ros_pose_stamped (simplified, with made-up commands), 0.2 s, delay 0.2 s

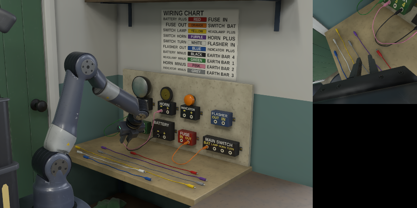R 507 76 871, 22 61 -76, 94 -33 0, 22. Base. Camera -749 -1180 1432, 74 63 -22, 65 -76 0
pose: {position: {x: 0.5065, y: 0.0758, z: 0.8707}, orientation: {x: -0.765, y: -0.543, z: -0.283, w: 0.200}}
gripper: {position: 0.0216}
base: {forward: 0.0000, left: 0.0000, turn_left: 0.000}

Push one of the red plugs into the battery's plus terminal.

pose: {position: {x: 0.5589, y: 0.0533, z: 0.8390}, orientation: {x: -0.688, y: -0.640, z: -0.253, w: 0.233}}
